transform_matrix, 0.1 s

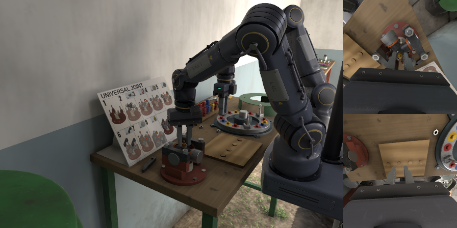R 371 43 1027, 0 0 -100, 1 -100 0, 22. L 400 291 974, 0 -1 -100, 66 75 -1, 20. Base. Camera -43 1003 1375, 54 -77 -34, -82 -58 1
right matrix: 1.000 0.010 -0.002 0.371 0.010 -1.000 -0.001 0.043 -0.002 0.001 -1.000 1.027; gripper: 0.022
left matrix: -0.753 0.658 -0.003 0.400 0.658 0.753 -0.005 0.291 -0.001 -0.006 -1.000 0.974; gripper: 0.020
base: 0.000 0.000 0.000

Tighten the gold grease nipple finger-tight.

right matrix: 1.000 0.010 -0.002 0.371 0.010 -1.000 0.000 0.043 -0.002 0.000 -1.000 1.027
left matrix: -0.753 0.658 0.000 0.400 0.658 0.753 -0.005 0.291 -0.003 -0.004 -1.000 0.974
